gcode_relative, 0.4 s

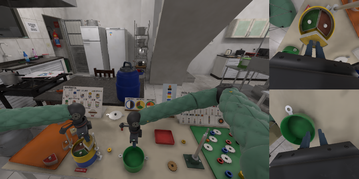R 578 -116 89, 0 0 -100, 95 -30 0, 28. L 614 165 169, 1 -7 -100, 98 20 -1, 12. Base. Camera 153 -19 709, 87 -20 -46, -22 -98 0

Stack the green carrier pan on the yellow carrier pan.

T1 G91 G1 X0.5 Y-0.1 Z-30.6
T2 G91 G1 X1.2 Y-0.9 Z-28.7 A0.7 B-0.1 C0.0 S0.1
